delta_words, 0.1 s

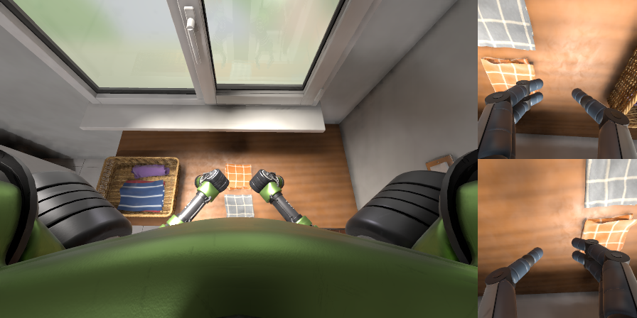R 159 915 216, 0 98 18, -100 0 -2, 44, tips 0 -31 145, 12 30 146, -12 30 147. L -156 916 216, 1 99 17, -100 0 3, 44, tips 0 31 146, 12 -30 146, -12 -30 147. Base. Head 0 69. Camera 1071, 0 93 36, 100 0 0

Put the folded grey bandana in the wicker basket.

R left 4 down 2 near 3 tipnear 1 ccw 8 tipright 1 open 1t500500500i500500500m500500500 L right 2 down 2 near 3 tipnear 1 cw 8 tipleft 1 open 1t500500500i500500500m500500500 B500500500
